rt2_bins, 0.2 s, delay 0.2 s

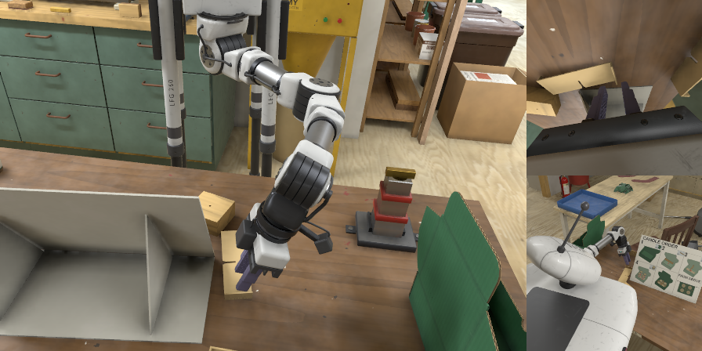R 876 -6 62, -9 -35 -93, 100 -3 -8, 26. Base. Camera 1371 -66 609, -82 14 -56, 14 99 5

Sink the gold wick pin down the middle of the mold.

0 128 128 127 128 128 128 194 128 128 128
